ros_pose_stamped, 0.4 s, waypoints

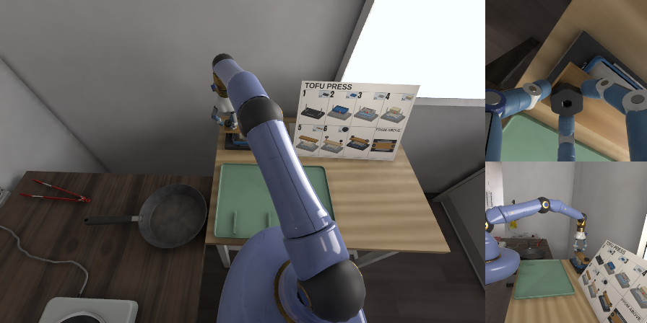R 656 232 107, 0 0 -100, 12 -99 0, 35, tips 0 -26 147, 22 13 147, -22 13 146. Base. Camera 12 153 773, 56 2 -83, 3 -100 0
pose: {position: {x: 0.6557, y: 0.2322, z: 0.1072}, orientation: {x: 0.998, y: 0.058, z: 0.000, w: 0.001}}
gripper: {position: 0.0355}
thumb: {thumb_x: 0.0000, thumb_y: -0.0259, thumb_z: 0.1466}
index: {index_x: 0.0222, index_y: 0.0128, index_z: 0.1466}
middle: {middle_x: -0.0220, middle_y: 0.0132, middle_z: 0.1463}
base: {forward: 0.0000, left: 0.0000, turn_left: 0.000}

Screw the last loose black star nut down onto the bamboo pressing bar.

pose: {position: {x: 0.6560, y: 0.2316, z: 0.1076}, orientation: {x: 0.864, y: 0.504, z: -0.003, w: 0.001}}
gripper: {position: 0.0415}
thumb: {thumb_x: 0.0000, thumb_y: -0.0281, thumb_z: 0.1465}
index: {index_x: 0.0252, index_y: 0.0144, index_z: 0.1467}
middle: {middle_x: -0.0239, middle_y: 0.0149, middle_z: 0.1463}
base: {forward: 0.0001, left: 0.0000, turn_left: 0.000}
